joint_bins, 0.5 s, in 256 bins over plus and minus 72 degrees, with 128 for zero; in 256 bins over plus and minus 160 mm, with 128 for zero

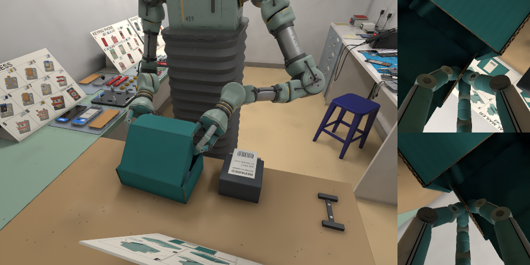R joints -1 15 -26 120 5 -55 19, 509 -108 121, 90 22 -37, 26 40 88, 0, tips 0 -5 145, 9 5 147, -6 2 145. L joints 21 37 -58 117 -3 -56 57, 520 103 120, 87 -33 -37, -21 43 -88, 0, tips 0 5 145, 10 -5 147, -6 -2 145. Torso joints 484. Base. Camera 969 281 555, -75 -27 -61, -31 95 -4

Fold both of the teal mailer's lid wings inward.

127 128 128 127 124 132 127 70 128 128 128 128 128 128 128 128 128 126 128 128 127 123 131 128 68 128 128 128 128 128 128 128 128 128 128 128 128 128
